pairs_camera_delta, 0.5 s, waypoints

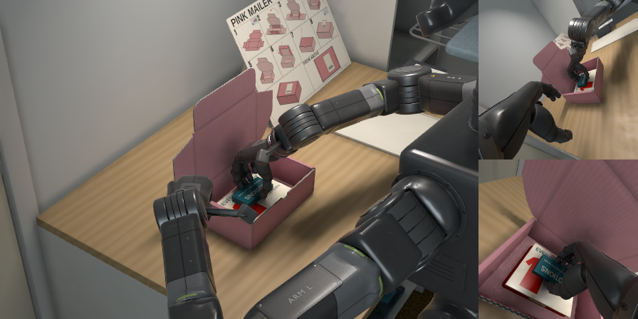R 28 62 1588, 0 81 59, -80 -36 49, 42, tips 16 17 125, 21 74 125, 4 73 125, -13 73 121, -27 70 109. L -68 106 1329, 1 55 83, -4 83 -55, 73, tips 15 -2 125, 24 -90 126, 7 -91 125, -10 -40 66, -21 -39 60. Base. Camera 1044, 0 -81 -59

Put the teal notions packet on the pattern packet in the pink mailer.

R: position x=+0 y=+0 z=+0 rotation rx=+0.1 ry=+0.0 rz=+0.0 grip=+10 thumb thumb_x=+0 thumb_y=-4 thumb_z=+0 index index_x=+0 index_y=+6 index_z=+0 middle middle_x=+0 middle_y=+6 middle_z=+0 ring ring_x=+0 ring_y=+7 ring_z=+0 little little_x=+0 little_y=+7 little_z=+0 | L: position x=+1 y=-1 z=+0 rotation rx=+0.0 ry=-0.1 rz=+0.2 grip=-1 thumb thumb_x=+0 thumb_y=+0 thumb_z=+0 index index_x=+0 index_y=+0 index_z=+0 middle middle_x=+0 middle_y=+0 middle_z=+0 ring ring_x=+0 ring_y=+0 ring_z=+0 little little_x=+1 little_y=+0 little_z=-1 | base forward=+0 left=+0 turn_left=+0.0
